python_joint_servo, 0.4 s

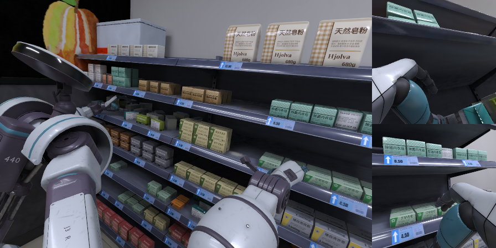R joints -37 58 80 114 81 -27 40, 530 -727 1165, 73 26 -63, 63 -60 49, 119, tips 21 -14 152, 30 130 154, 6 130 155. L joints 46 61 1 101 -30 30 113, 756 408 1212, 65 -69 -32, -32 13 -94, 51, tips 22 -22 153, 30 -93 154, 6 -94 155. Torso joints 423. Base. Camera -184 -778 1501, 80 54 -26, 57 -81 10
right.servo_j([-0.653, 1.005, 1.401, 1.991, 1.409, -0.473, 0.699])
right.gripper.move(0.119)
right.move_thumb(0.021, -0.014, 0.152)
right.move_index(0.030, 0.130, 0.154)
right.move_middle(0.006, 0.130, 0.155)
left.servo_j([0.795, 1.058, 0.021, 1.763, -0.517, 0.521, 1.979])
left.gripper.move(0.051)
left.move_thumb(0.022, -0.022, 0.153)
left.move_index(0.030, -0.093, 0.154)
left.move_middle(0.006, -0.094, 0.155)
torso.move(0.423)
base.move(0.000, 0.000, 0.000)

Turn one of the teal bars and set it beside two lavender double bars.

right.servo_j([-0.653, 1.005, 1.401, 1.990, 1.410, -0.472, 0.698])
left.servo_j([1.002, 1.025, -0.082, 1.617, -0.603, 0.962, 1.717])
left.move_middle(0.006, -0.093, 0.155)
